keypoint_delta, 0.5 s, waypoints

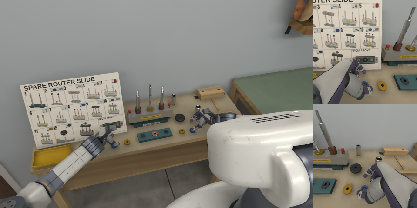R 212 850 734, -56 83 3, 5 0 100, 27, tips 16 17 124, 16 75 125, 7 44 67, -10 41 59, -22 40 54. L -167 849 633, 48 82 31, 54 0 -84, 26, tips 16 -18 124, 15 -75 125, 7 -43 67, -10 -40 59, -22 -40 53. Base. Camera 890, 2 70 72, 100 -4 0

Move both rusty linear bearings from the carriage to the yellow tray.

R369413561496499517503500507t499501500i499501500m499500507r500500507l501499506 L585413620494499515493499503t500499500i500500500m499499507r500500507l501501506 B500500500
